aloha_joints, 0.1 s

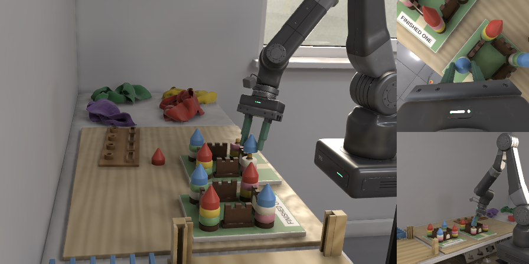R joints -10 26 114 32 24 -63, 432 57 931, 26 27 -93, 71 -70 0, 37. Torso joints 483. Base. Camera 796 1190 1339, -18 -93 -31, -98 18 4
[-0.171, 0.458, 1.998, 0.552, 0.426, -1.095, 0.34, 0.483, 0.000, 0.000, 0.000]

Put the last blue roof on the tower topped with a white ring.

[-0.166, 0.472, 1.996, 0.568, 0.418, -1.117, 0.33, 0.483, 0.000, 0.000, 0.000]
